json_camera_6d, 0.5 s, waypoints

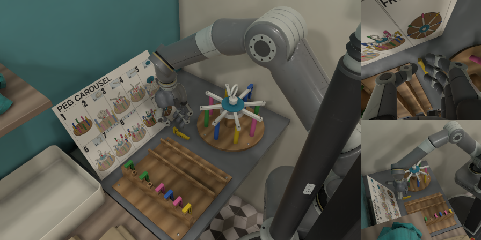R -25 2 1104, 9 69 72, 89 -38 25, 16, tips 0 -20 175, 30 19 178, 0 20 178, -30 19 177. Base. Camera 847, -4 -70 -71
{"arm": {"position": [-0.025, 0.002, 1.104], "rotation": [-0.442, -0.624, 0.645, 0.893, -0.376, 0.248], "gripper": 0.016, "thumb": [0.000, -0.020, 0.175], "index": [0.030, 0.019, 0.178], "middle": [0.000, 0.020, 0.178], "ring": [-0.030, 0.019, 0.177]}, "base": [0.000, 0.000, 0.000]}

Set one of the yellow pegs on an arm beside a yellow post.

{"arm": {"position": [-0.025, 0.004, 1.105], "rotation": [-0.807, -0.398, 0.437, 0.586, -0.633, 0.505], "gripper": 0.020, "thumb": [0.000, -0.023, 0.175], "index": [0.030, 0.021, 0.178], "middle": [0.000, 0.021, 0.178], "ring": [-0.030, 0.021, 0.178]}, "base": [0.000, 0.000, 0.001]}
